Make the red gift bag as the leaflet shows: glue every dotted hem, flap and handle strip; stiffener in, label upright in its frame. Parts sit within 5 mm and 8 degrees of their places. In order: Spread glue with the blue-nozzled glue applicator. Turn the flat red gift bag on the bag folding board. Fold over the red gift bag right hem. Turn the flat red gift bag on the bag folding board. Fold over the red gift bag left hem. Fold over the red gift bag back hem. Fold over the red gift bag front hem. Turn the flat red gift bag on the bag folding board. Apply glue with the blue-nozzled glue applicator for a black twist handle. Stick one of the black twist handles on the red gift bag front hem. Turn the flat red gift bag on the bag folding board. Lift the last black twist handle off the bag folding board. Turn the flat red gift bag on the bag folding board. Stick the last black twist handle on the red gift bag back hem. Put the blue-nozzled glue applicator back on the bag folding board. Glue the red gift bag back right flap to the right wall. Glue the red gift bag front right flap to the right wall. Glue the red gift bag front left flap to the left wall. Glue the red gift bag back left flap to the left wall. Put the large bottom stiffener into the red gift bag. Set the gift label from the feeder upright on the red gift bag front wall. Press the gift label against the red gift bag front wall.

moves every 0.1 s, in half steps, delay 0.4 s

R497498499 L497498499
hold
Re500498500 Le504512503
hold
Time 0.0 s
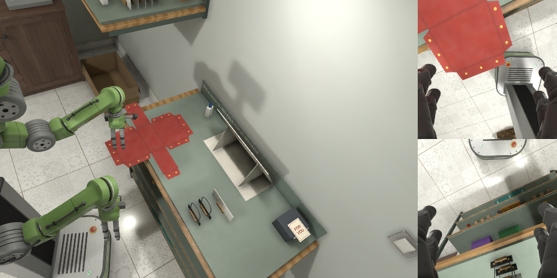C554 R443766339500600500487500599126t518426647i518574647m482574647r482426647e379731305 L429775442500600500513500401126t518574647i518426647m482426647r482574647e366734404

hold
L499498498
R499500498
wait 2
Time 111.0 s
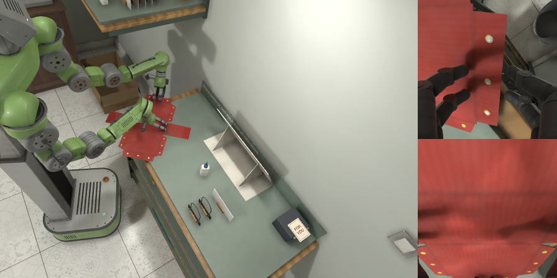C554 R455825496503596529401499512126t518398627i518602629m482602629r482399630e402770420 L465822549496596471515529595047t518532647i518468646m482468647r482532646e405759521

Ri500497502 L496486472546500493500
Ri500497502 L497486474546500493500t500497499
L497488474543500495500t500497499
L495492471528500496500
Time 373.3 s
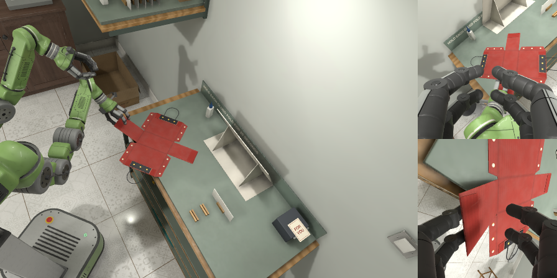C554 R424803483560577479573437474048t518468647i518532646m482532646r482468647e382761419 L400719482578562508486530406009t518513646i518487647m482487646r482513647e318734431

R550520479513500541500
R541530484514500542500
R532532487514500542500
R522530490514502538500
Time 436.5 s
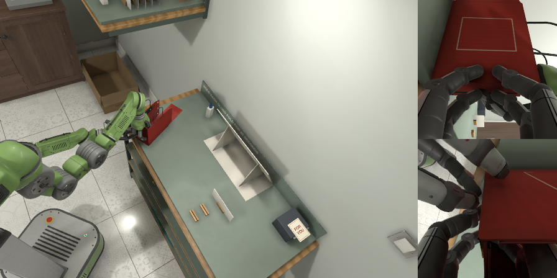C554 R453806464510599494552500586000t518494645i518505646m482505646r482492646e408763404 L438805471596500528500400500010t519513647i518487647m482486647r482513647e317784410

L497498499
hold
R499498498500498500500
R507498492500492500500
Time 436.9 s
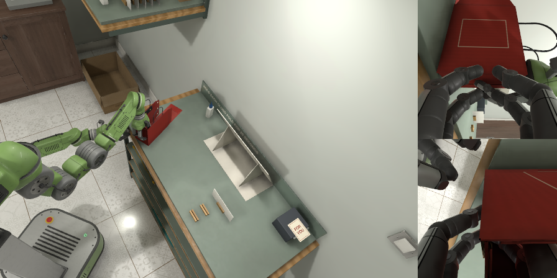C554 R452806464510599494551500586000t518494645i518505646m482505646r482492646e408763404 L431803468596500528500400500010t519513647i518487647m482487647r482513647e310785406

R517498481500482500500
R529498475500472500500
R539498471500466500500
R544498471500460500500
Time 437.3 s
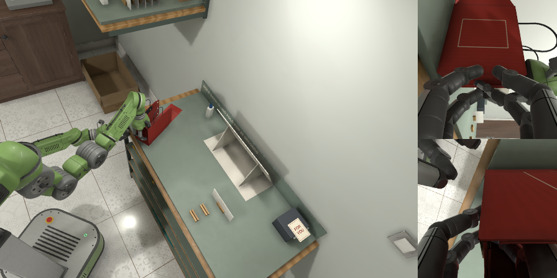C554 R453806464510599494550500586000t518494645i518505646m482505646r482492646e408763404 L431803469596500528500400500010t519513647i518487647m482487647r482513647e310785406

R545498473500458500500
R545498475500456500500
R543496478501456497500
R543496483501456497500
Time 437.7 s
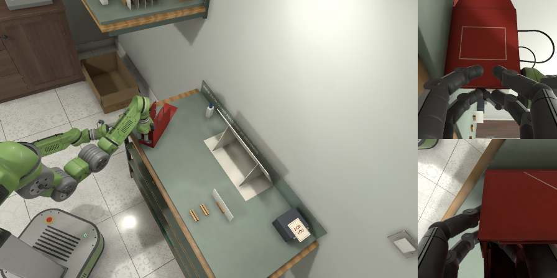C554 R460806459511599496530500595000t518494645i518505646m482505646r482492646e410766401 L431803468596500528500400500010t519513647i518487647m482487647r482513647e310785406

R543498487500458500500
R542498493500458500500
R539498497500456500500
R537498498499456498500
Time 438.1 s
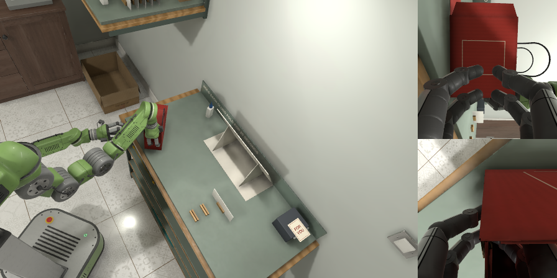C554 R470806454512599500498500600000t518494645i518505646m482505646r482492646e415768398 L431803469596500528500400500010t519513647i518487647m482487647r482513647e310785406

R536498498502456499500e529502507 Le505490504
R537498500502456499500e531496506
R537498500500456500500
R537496500499456498500
